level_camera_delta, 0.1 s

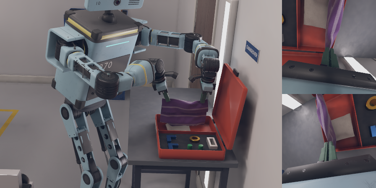R 165 717 1792, 38 90 23, 1 24 -97, 3. L 346 720 1798, -6 97 24, 0 -24 97, 3. Base. Camera 887, 1 36 93, 100 -4 0

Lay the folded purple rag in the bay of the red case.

R501531474499500500503 L501531474499500500503 B500500500
